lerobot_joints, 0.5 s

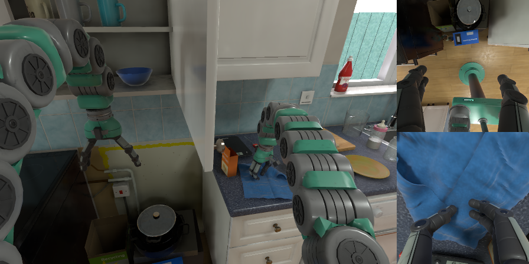R joints 15 19 -3 9 5 28 -128, 774 -334 918, 6 2 -100, -47 88 -1, 22, tips 0 -20 145, 12 18 146, -12 19 146. L joints -1 6 1 15 -1 34 91, 559 214 1161, 0 0 -100, 0 -100 0, 126, tips 0 75 145, 12 -74 147, -12 -74 147. Camera 41 -6 1521, 89 -6 -46, -7 -100 0
{"right_j1.pos": 14.7, "right_j2.pos": 18.7, "right_j3.pos": -3.0, "right_j4.pos": 9.5, "right_j5.pos": 5.4, "right_j6.pos": 27.6, "right_j7.pos": -128.0, "right_grip.pos": 17, "right_thumb_x.pos": 0.0, "right_thumb_y.pos": -20.1, "right_thumb_z.pos": 145.3, "right_index_x.pos": 11.5, "right_index_y.pos": 18.4, "right_index_z.pos": 146.1, "right_middle_x.pos": -11.5, "right_middle_y.pos": 18.7, "right_middle_z.pos": 146.4, "left_j1.pos": -1.2, "left_j2.pos": 5.9, "left_j3.pos": 0.7, "left_j4.pos": 15.4, "left_j5.pos": -1.4, "left_j6.pos": 33.6, "left_j7.pos": 90.5, "left_grip.pos": 100, "left_thumb_x.pos": 0.0, "left_thumb_y.pos": 75.2, "left_thumb_z.pos": 145.4, "left_index_x.pos": 11.5, "left_index_y.pos": -74.1, "left_index_z.pos": 146.5, "left_middle_x.pos": -11.5, "left_middle_y.pos": -74.1, "left_middle_z.pos": 146.5}

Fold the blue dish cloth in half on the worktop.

{"right_j1.pos": 15.0, "right_j2.pos": 19.1, "right_j3.pos": -2.8, "right_j4.pos": 9.0, "right_j5.pos": 5.3, "right_j6.pos": 27.9, "right_j7.pos": -128.6, "right_grip.pos": 31, "right_thumb_x.pos": 0.0, "right_thumb_y.pos": -28.2, "right_thumb_z.pos": 145.3, "right_index_x.pos": 11.5, "right_index_y.pos": 32.3, "right_index_z.pos": 146.6, "right_middle_x.pos": -11.5, "right_middle_y.pos": 26.7, "right_middle_z.pos": 146.5, "left_j1.pos": -1.2, "left_j2.pos": 5.9, "left_j3.pos": 0.7, "left_j4.pos": 15.4, "left_j5.pos": -1.4, "left_j6.pos": 33.6, "left_j7.pos": 90.5, "left_grip.pos": 100, "left_thumb_x.pos": 0.0, "left_thumb_y.pos": 75.2, "left_thumb_z.pos": 145.4, "left_index_x.pos": 11.5, "left_index_y.pos": -74.1, "left_index_z.pos": 146.5, "left_middle_x.pos": -11.5, "left_middle_y.pos": -74.1, "left_middle_z.pos": 146.5}
